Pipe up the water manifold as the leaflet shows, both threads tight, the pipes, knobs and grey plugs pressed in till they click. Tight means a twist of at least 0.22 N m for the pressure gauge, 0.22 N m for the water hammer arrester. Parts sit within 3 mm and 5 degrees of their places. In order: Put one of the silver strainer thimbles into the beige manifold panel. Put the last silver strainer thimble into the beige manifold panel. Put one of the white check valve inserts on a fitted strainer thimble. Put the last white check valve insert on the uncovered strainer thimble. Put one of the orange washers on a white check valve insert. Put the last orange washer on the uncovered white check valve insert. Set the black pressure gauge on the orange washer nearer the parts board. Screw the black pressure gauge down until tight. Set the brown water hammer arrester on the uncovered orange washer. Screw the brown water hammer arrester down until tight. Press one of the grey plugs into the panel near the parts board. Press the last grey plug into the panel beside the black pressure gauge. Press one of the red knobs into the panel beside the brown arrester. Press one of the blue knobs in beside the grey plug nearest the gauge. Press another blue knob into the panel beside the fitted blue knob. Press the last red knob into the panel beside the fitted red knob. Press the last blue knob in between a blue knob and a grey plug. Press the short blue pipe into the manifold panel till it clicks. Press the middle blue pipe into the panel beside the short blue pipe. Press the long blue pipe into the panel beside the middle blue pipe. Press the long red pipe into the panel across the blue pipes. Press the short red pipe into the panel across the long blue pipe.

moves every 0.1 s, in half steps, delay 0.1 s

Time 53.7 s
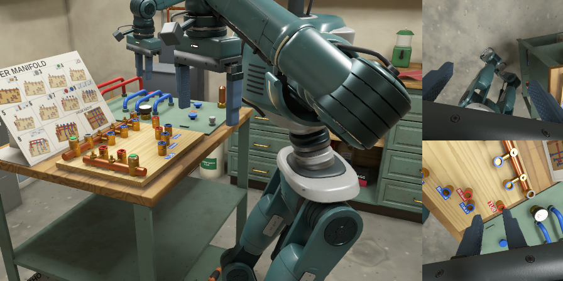C523 R448581573492599511423487563029e510511611 L502559411499600500432500573110e547538362

R502476583510510507500e546492512
R507476587509512505500e550496513
R514476589509514505500e552500515
R518480590507514504500e553504516
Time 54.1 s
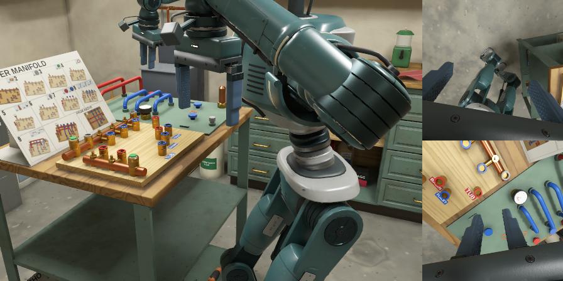C523 R449576592489598518430480568029e521510614 L502559411499600500432500573110e547538362

R524484589504512504500e553506516
R529490586504512504500e553512516
R534494585504512501500
R538500583503512500500
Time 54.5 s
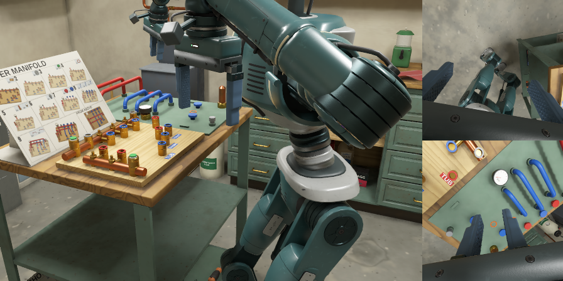C523 R455573611487597522438475574029e533512618 L502559411499600500432500573110e547538362

R540508577500512500500e549526515
R543514572499512499500e547534516
R544522565497510497500e543538515
R542526558494508497500e539538514
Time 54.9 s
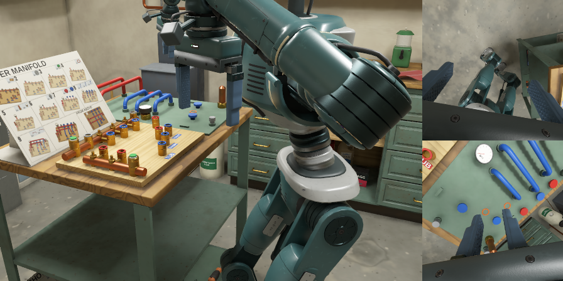C523 R464575628489597522444476580029e543518621 L502559411499600500432500573110e547538362

R540532548494504497500e535540513
R539536541493504496500e530542511
R536540535493504496500e523542510
R531542528493502496500e519540509
